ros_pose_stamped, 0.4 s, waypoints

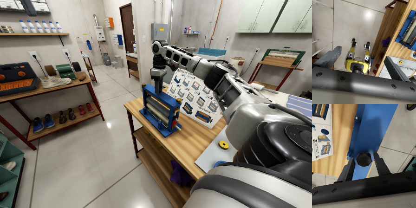R 511 -417 232, 1 1 -100, -46 89 0, 48. L 403 16 531, 0 0 -100, 0 -100 0, 110. Base. Head -40 34. Camera 108 -57 497, 63 -53 -56, -64 -77 0
right_pose: {position: {x: 0.5109, y: -0.4169, z: 0.2323}, orientation: {x: -0.236, y: 0.972, z: 0.002, w: 0.003}}
right_gripper: {position: 0.0481}
left_pose: {position: {x: 0.4035, y: 0.0156, z: 0.5312}, orientation: {x: 1.000, y: 0.000, z: 0.000, w: 0.001}}
left_gripper: {position: 0.1100}
base: {forward: 0.0000, left: 0.0000, turn_left: 0.000}
head: {pan: -0.698, tilt: 0.600}

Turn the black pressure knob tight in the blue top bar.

right_pose: {position: {x: 0.5112, y: -0.4186, z: 0.2333}, orientation: {x: -0.397, y: 0.918, z: 0.001, w: 0.004}}
left_pose: {position: {x: 0.4034, y: 0.0155, z: 0.5313}, orientation: {x: 1.000, y: 0.000, z: 0.001, w: 0.001}}
base: {forward: -0.0001, left: 0.0000, turn_left: 0.000}
